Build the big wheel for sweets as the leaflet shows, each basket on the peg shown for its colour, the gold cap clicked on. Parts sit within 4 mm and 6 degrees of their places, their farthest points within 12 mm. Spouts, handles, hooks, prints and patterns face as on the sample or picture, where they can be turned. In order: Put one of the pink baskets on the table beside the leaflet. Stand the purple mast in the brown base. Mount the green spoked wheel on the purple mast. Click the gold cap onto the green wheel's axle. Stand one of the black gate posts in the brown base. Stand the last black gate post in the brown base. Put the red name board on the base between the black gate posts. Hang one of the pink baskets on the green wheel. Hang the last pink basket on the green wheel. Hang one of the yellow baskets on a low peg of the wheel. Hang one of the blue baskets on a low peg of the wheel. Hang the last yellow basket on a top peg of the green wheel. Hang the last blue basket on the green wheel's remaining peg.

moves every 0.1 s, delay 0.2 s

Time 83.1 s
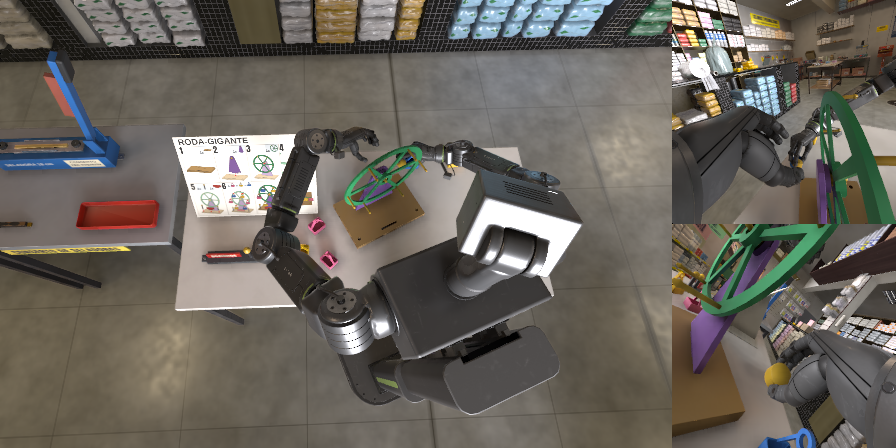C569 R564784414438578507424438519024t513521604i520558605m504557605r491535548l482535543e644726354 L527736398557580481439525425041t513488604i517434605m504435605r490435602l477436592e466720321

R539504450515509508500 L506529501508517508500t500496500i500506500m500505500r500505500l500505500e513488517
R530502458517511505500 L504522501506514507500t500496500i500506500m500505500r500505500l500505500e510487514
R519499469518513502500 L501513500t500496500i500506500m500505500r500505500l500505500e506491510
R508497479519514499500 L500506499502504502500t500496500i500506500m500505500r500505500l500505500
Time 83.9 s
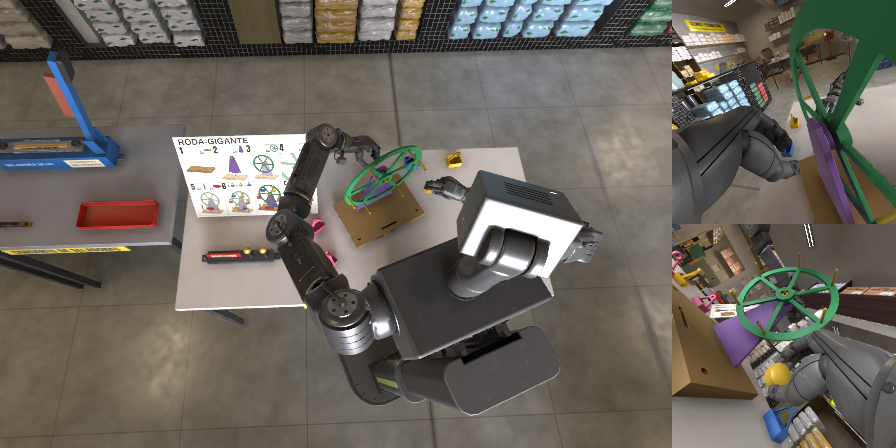C569 R582784392437560549435425509024t512521604i520558605m506557605r491536547l482535543e658730321 L529750399540589477418523447018t513478605i517448606m504447605r490447602l476448592e472716328

R471476484519513502500 Lt500495500i500506500m500505500r500505500l501505500
R465470480520512504500 Lt500495500i500506500m500505500r500505500
R460465475520511507500 Lt500495500m500505500r500505500
R456462471519509509500 Lt499495500m500504500r500504500l500501500
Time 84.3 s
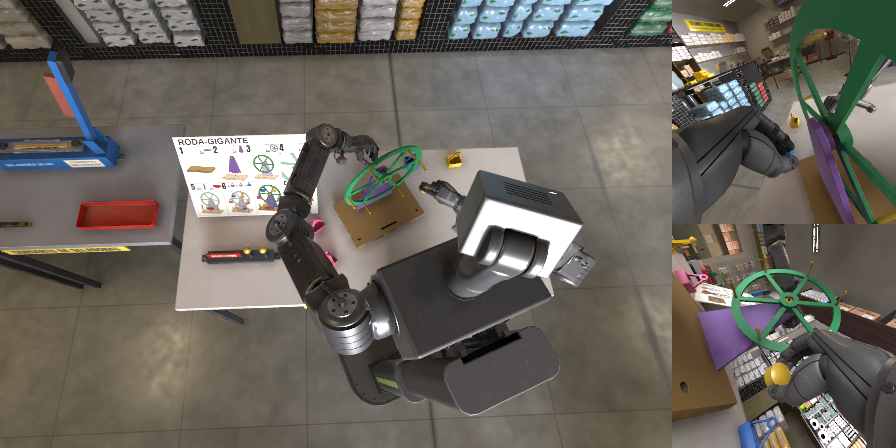C569 R574777389447547571436423503024t512521604i520558605m506557605r491536547l482535543e651738306 L529750400539589477418523447005t513472605i518455606m504453606r490453602l477455592e472716328

R454461469518507510500 Lt499495500
R454460468517505511500 Lt500494500
R454461468516504512500 Lt501488496i500505498m500503498
R456463472514503511500 Lt501496498i500501499m500501499
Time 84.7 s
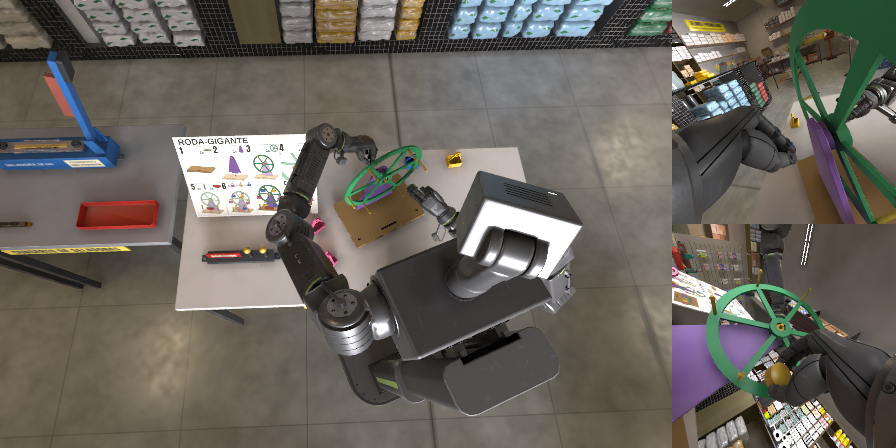C569 R560764380452524584444418492024t512521604i520558605m506557605r491536547l482535543e637745292 L529750399539589477418523447000t512468605i517459605m504458606r490458602l477456592e472716328

R463472487510502509500 Lt501497499
R472482502507501505500 Lt501496499
R484492508 L500500499t501494498i500501500m500501500
Lt501494498
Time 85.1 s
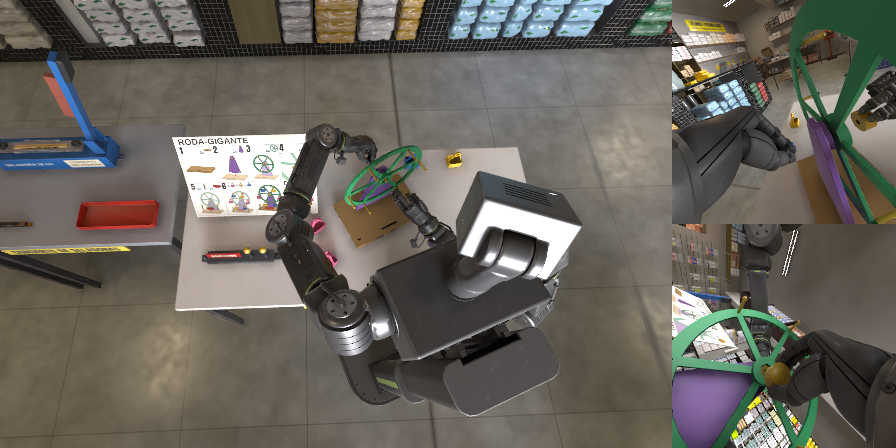C569 R546752373454506588453414481024t512521604i520558605m506557605r491536547l482535543e626749288 L529750399540589477418523447000t512467605i518460605m504459605r490458602l477456592e472716328

R498499501
hold
hold
hold
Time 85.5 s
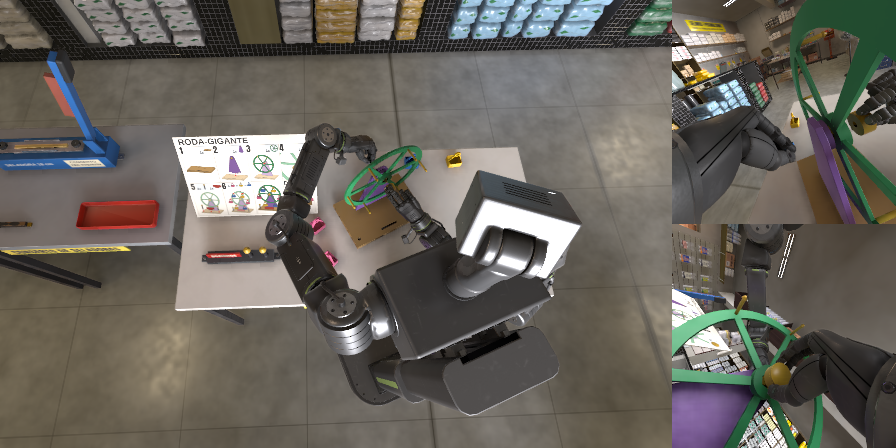C569 R543751375454503588454414479024t512521604i520558605m506557605r491536547l482535543e624750289 L529750399540589477418523447000t512466604i518458605m504459605r490458602l477456592e472716328

hold
hold
R501500500
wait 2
R500500499
hold
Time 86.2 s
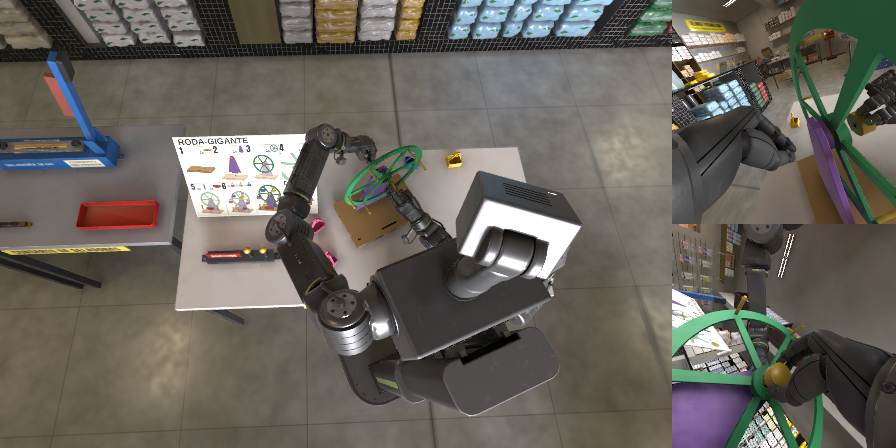C569 R543751375453503588454414479024t512521604i520558605m506557605r491536547l482535543e624750289 L529750399540589477418523447000t512466604i518458605m504459605r490458602l477456592e472716328

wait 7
Rt502518495m499492497
L501499498
R499499501500500501500 L503499494
R498498502 L505498489
R497498504 L506498485
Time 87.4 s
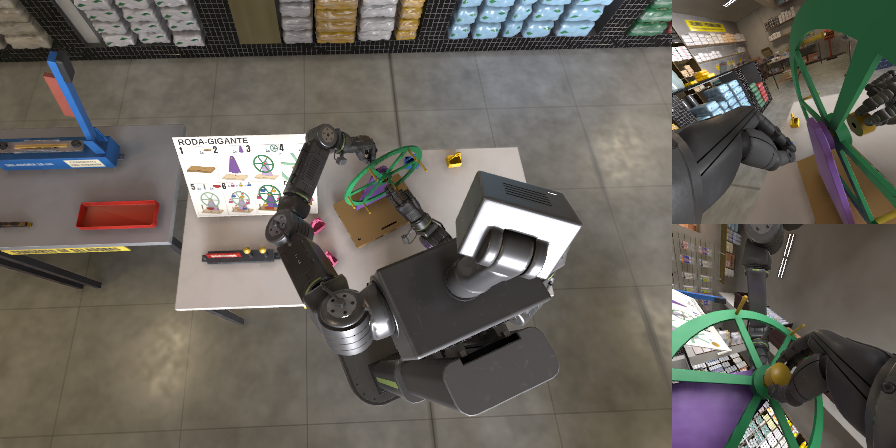C569 R543751375453503588455413479024t513521604i520558605m505557605r491536547l482535543e624750290 L529750399540589477419523447000t512466604i518458605m504459605r490458602l477456592e472716327

R497499504 L507498484
R497499505 L506499486
R497499505 L505499489500500500500
R497499505
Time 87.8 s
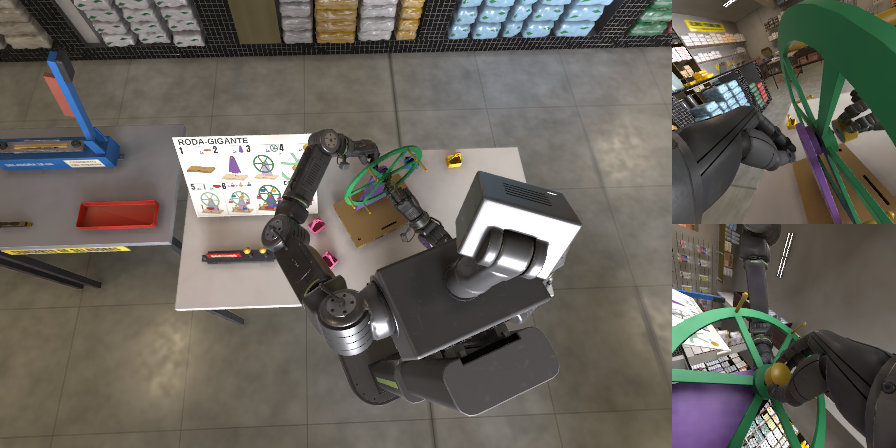C569 R542751377453503588455413479024t513521604i520558605m505557605r491536547l482535543e623750291 L531750394539589478419523447000t512466604i518458605m504459605r490458602l477456592e469718324

R497500505 L502500496
R497500505 L501500498
R497500506 Li500502499
R497500506
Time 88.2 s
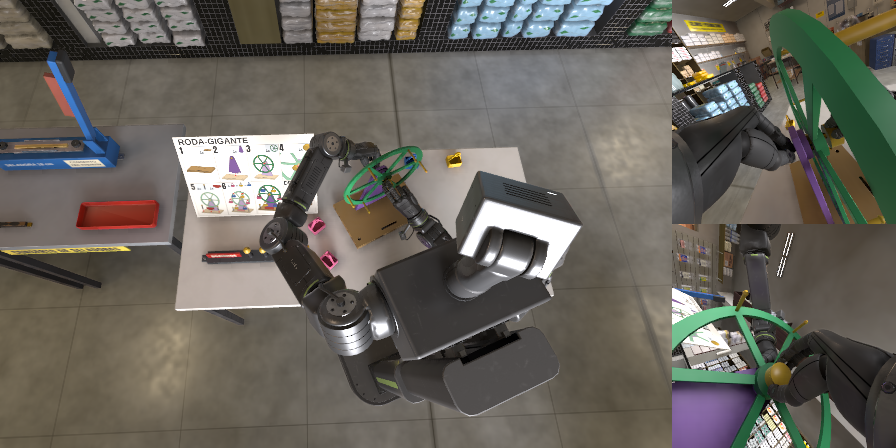C569 R541751378453503588455413479024t513521604i520557605m504557604r491536547l482535543e622751292 L532750393539589478419523446000t512466604i518458605m504459605r490458602l477456592e468719323

hold
hold
hold
Lt501496499i500501500
hold
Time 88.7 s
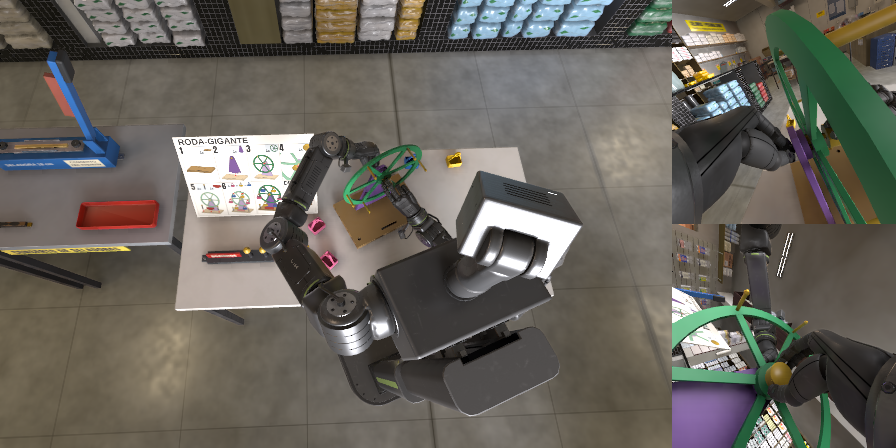C569 R541751379453503588455413479024t513521604i520558605m504557604r491536547l482535543e621751293 L532749394539589478419523446000t512467605i517459605m504459605r490458602l477456592e468719324

Li501500500
Lt501496498
R500500500
R503499494
R505499490
Lt501495499
hold
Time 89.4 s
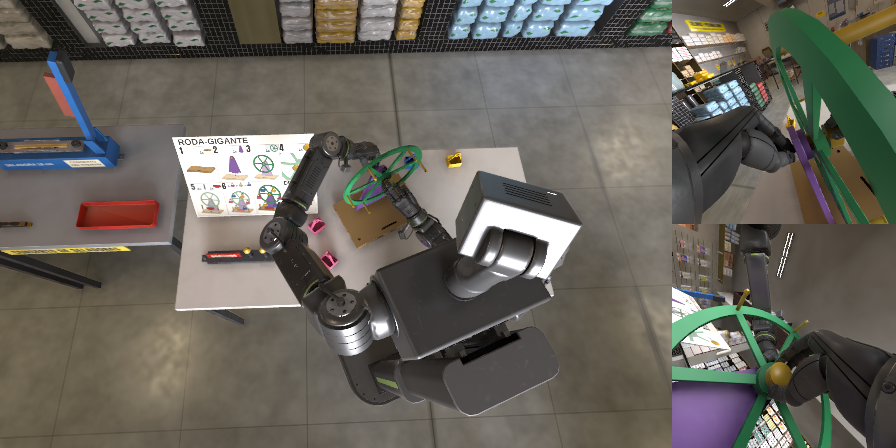C569 R541751378453503588455413479024t513521604i520558605m504557604r491536547l482535543e622751292 L532750393539589478419523446000t512467604i518459605m504459605r490458602l477456592e468719323

hold
hold
Lt501496499
hold
hold
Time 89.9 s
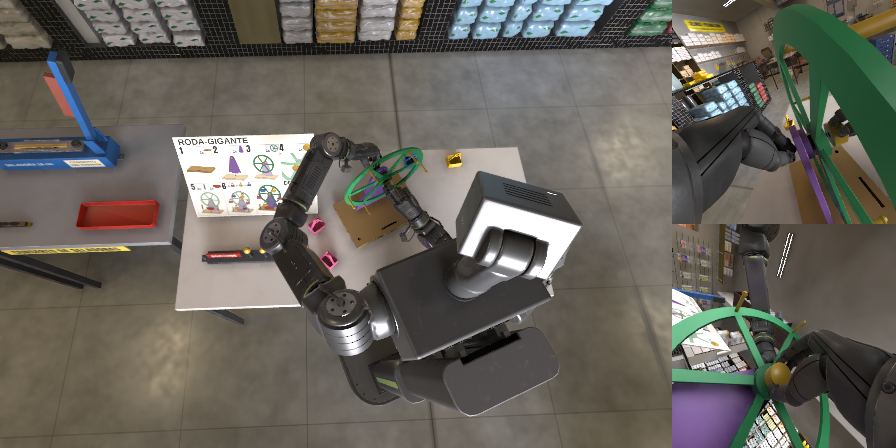C569 R542751377453503588455413479024t513521604i520558605m504557605r491536547l482535543e623750291 L532750393539589478418523447000t512466604i518459605m504459605r490458602l477456592e468719323

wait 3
Rt501517495i499490497m501493498
hold
hold
R501499500500499499500 L500499498
R501499501500497499500 L501499497501500501500
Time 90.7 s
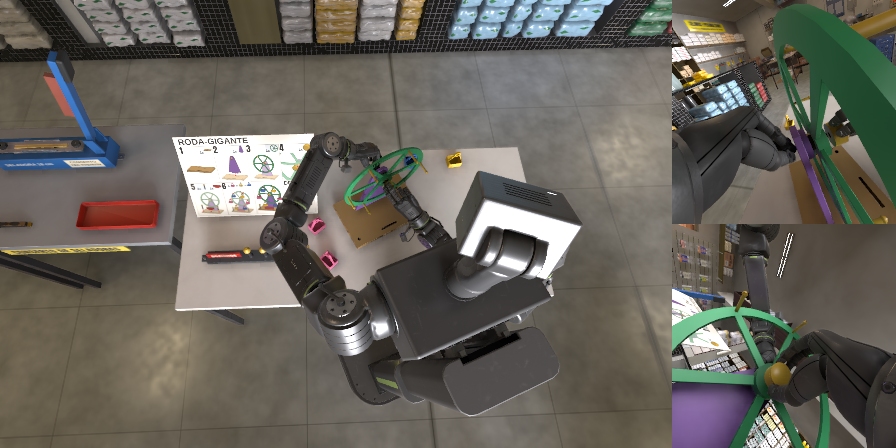C569 R542751377453503588455413479024t512521604i520557605m505558605r491536547l482535543e623750291 L532750393539589478418523447000t512466604i518459605m504459605r490458602l477456592e468719323

R500499502
R499499503
R499500503
hold
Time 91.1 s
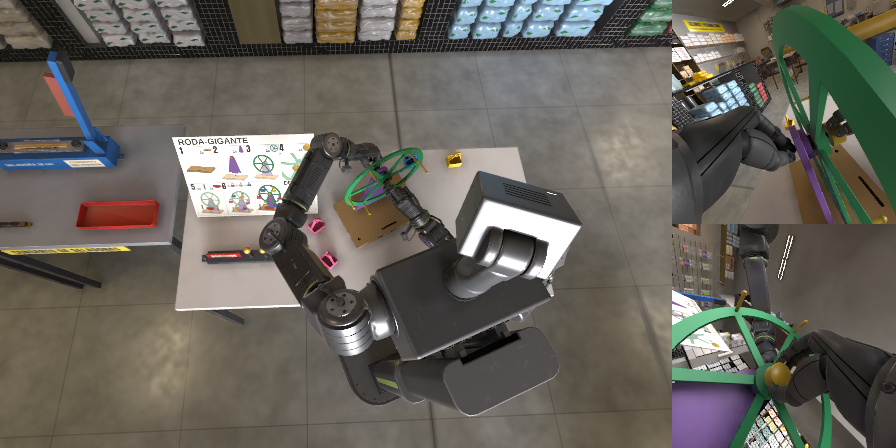C569 R542750377451503587455413478024t512521604i520557605m506558605r491536547l482535543e624750293 L532750393539590478418522447000t512466604i518459605m504459605r490458602l477456592e468719323

R500499501
hold
R499499500
hold
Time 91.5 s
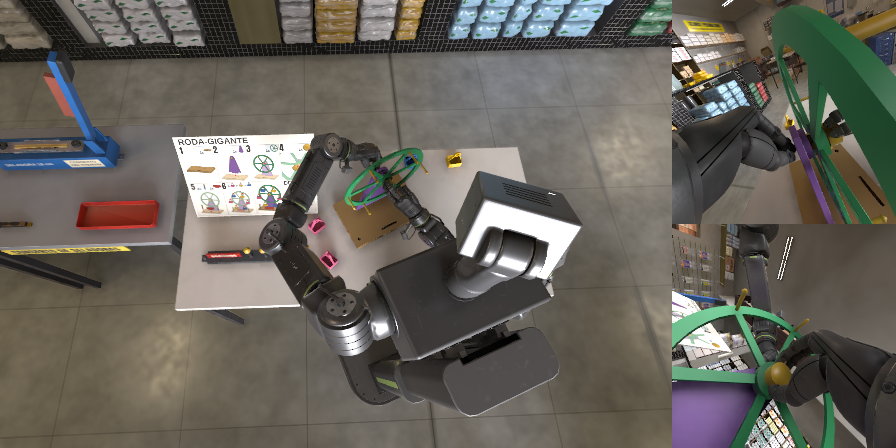C569 R541750378451504587455413478024t512521604i520558605m506558605r491536547l482535543e624751293 L532750393539590478418522447000t512466604i518459605m504459605r490458602l477456592e468719323

R498500499
R499501499
R500501500
Rt503517495m499492497
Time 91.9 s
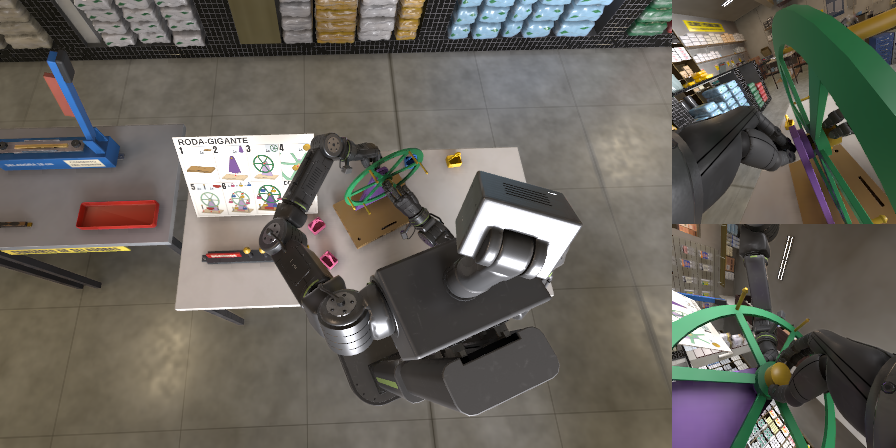C569 R541750378451504587455413478024t512521604i520558605m506558605r491536547l482535543e624751294 L532750393539590478418522447000t512466604i518459605m504459605r490458602l477456592e468719323

R501500501
R501499501 Lt501495499i499502500
R500499502
R499499503
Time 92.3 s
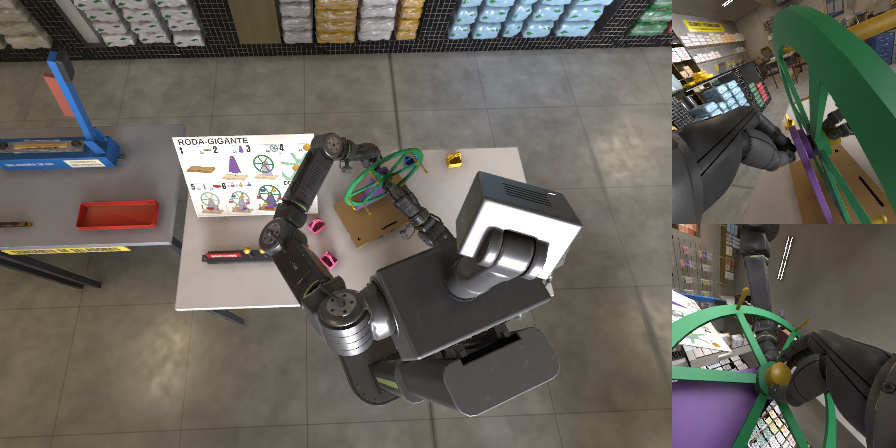C569 R541751379451503587455413478024t512521604i520558605m505558605r491536547l482535543e624751294 L532750392539590478418522447000t512466604i518459605m504459605r490458602l477456592e468719323

R498500503
R497500503
hold
hold
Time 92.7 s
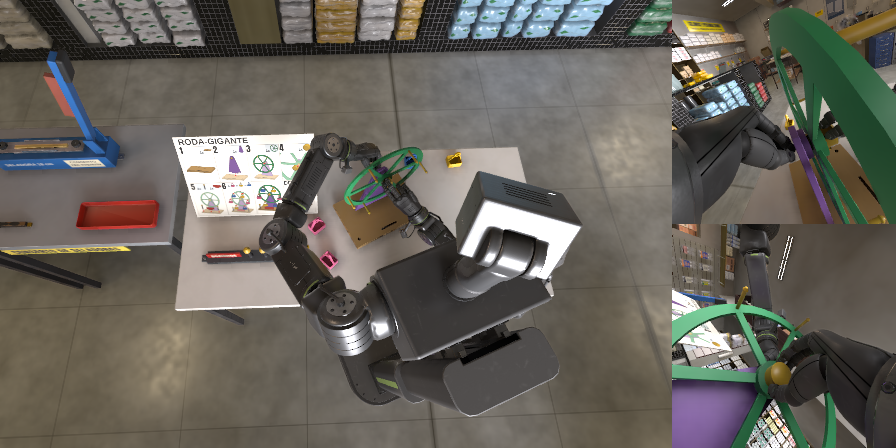C569 R541750380451503587455413478024t513521604i520558605m505558605r491536547l482535543e623751295 L532750393539590478418522447000t512465605i518458605m504459605r490458602l477456592e468719323

Li500503499
hold
Lt501496498
Li500502499
Ri499489497
R499500501t502523493i498486496m500489496 L501500497
R498500503 L502500496
R498500504t503524492 L502499494
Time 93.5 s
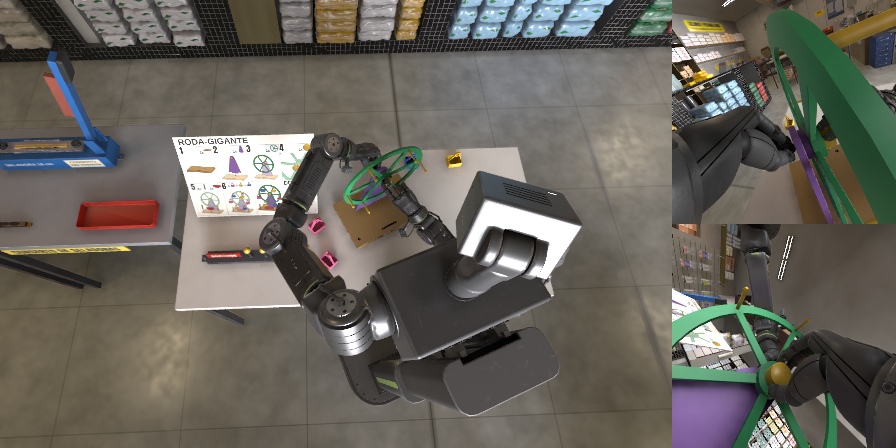C569 R540751380451503587455413478024t513521604i520558605m505557605r491536547l482535543e623751295 L532750393539590478418522447000t512465604i518458605m504459605r490458602l477456592e468719323

R497500505 L503500493t501495499i499503499
R497500506 L504500493
L504500493
Lt501496498i501503499
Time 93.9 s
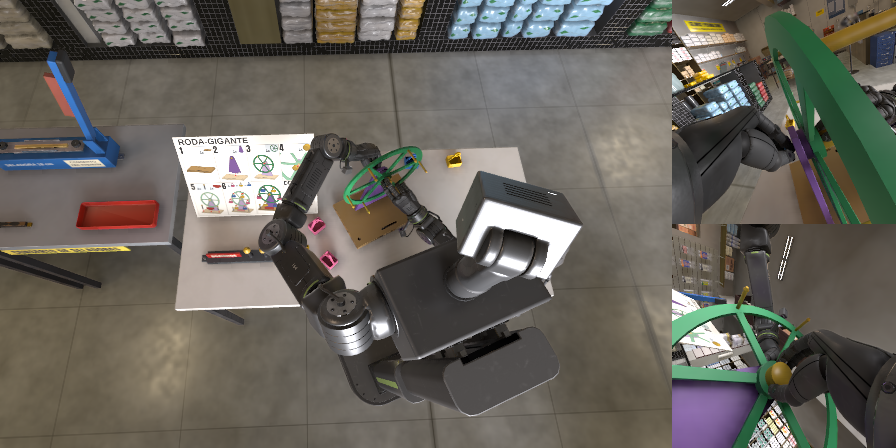C569 R540751380451503587455413478024t512521604i519558605m504557604r491536547l482535543e623751296 L532749392539590479419522446000t512465604i517458605m504459605r490458602l477456592e467719322

Rt503525492i499488497
Li501503499
Lt501496499
R498500504 L503500495
R498500503 L501500498
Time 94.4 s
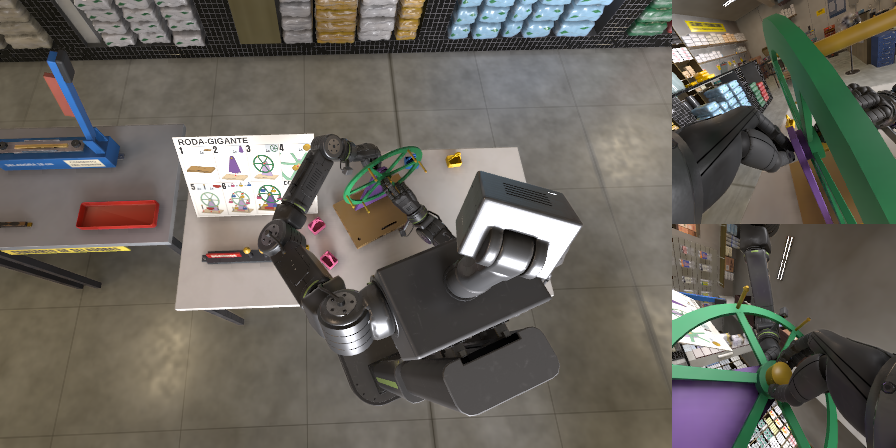C569 R540751381451503587455413478024t512522604i520558605m504558604r491536547l482535543e623751296 L532749392539590479419522446000t512466604i517458605m504459605r490458602l477456592e467719322

R499500501 L499500502
R500499499 L498500505
R501499498 L497500506
L497500505
hold
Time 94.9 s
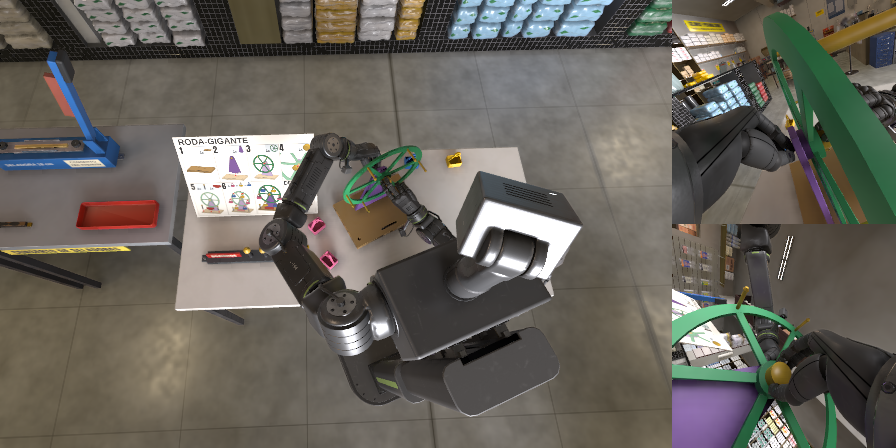C569 R540751381451503587455413478024t513522604i520558605m504558605r491536547l482535543e623751296 L532750393539590478418522447000t512466604i518458605m504459605r490458602l477456592e469719324

hold
hold
hold
hold
Rt501516495i499491498m500492498
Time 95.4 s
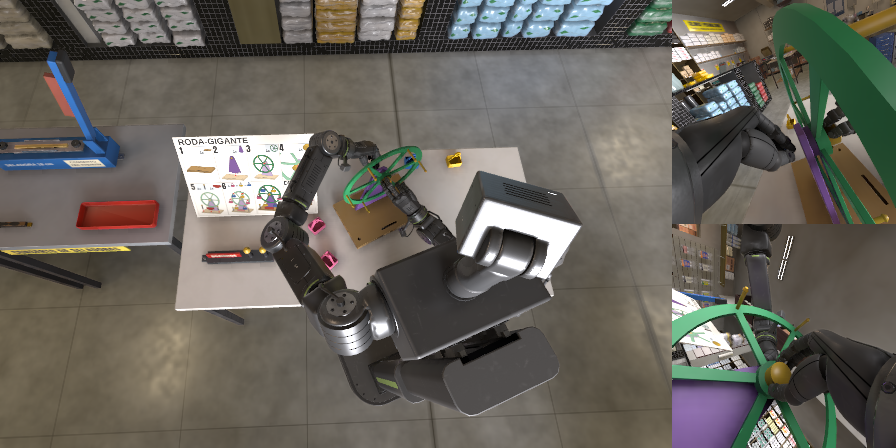C569 R540750380451503587455413478027t513520605i520560605m504559605r491536547l482535543e623751295 L531750394539590478418522447000t512466604i518458605m504459605r490458602l477456592e469718324

Rt500504499i500498499m500498499
Rt500499500i500501500m500501500
Rt500499500i500502500m500502500
Rt500499500i500502500m500502500
Rt500498500i500502500m500502500
Rt500493500i500506500m500506500r500500501l500500501
Ri500504500r500497503l501498502
Rt500496500m501504500r500499504l500499504
Rm501501500r500499503l500499503 Lt501495499i500503499
